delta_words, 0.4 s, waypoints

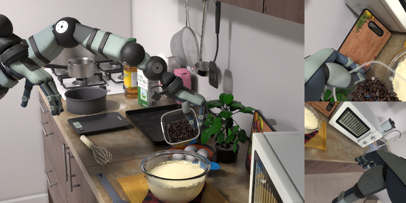R -262 393 1112, 0 100 0, 91 0 -42, 81, tips 13 -10 103, 18 89 104, 3 90 105, -11 90 102. L 121 538 1350, 14 99 0, -98 14 11, 0, tips 13 -34 104, 18 -44 106, 3 -43 104, -11 -40 102. Camera 751, 0 33 95, 100 1 0

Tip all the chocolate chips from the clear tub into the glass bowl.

R left 1 near 2 tipaway 0 L right 3 up 1 near 17 tipaway 16 cw 4 tipright 2t501472485i498520490m500502499r501505497
